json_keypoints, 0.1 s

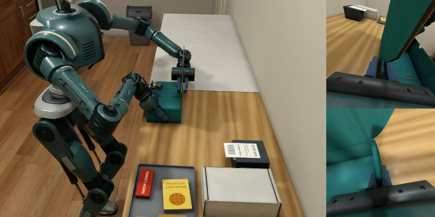R 432 -75 893, 64 5 -77, 8 -100 0, 9. L 479 135 909, 7 -93 -37, -100 -8 0, 20. Base. Camera 607 -1213 1673, -13 83 -54, 99 16 0
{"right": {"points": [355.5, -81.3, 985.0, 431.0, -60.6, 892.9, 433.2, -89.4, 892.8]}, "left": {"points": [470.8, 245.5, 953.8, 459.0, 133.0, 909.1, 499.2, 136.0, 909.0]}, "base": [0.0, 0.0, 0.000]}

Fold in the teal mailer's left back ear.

{"right": {"points": [355.4, -81.3, 984.5, 431.3, -65.0, 892.5, 432.9, -85.3, 892.5]}, "left": {"points": [468.9, 265.1, 961.8, 457.2, 152.5, 917.1, 497.4, 155.6, 917.0]}, "base": [-0.1, 0.0, 0.000]}
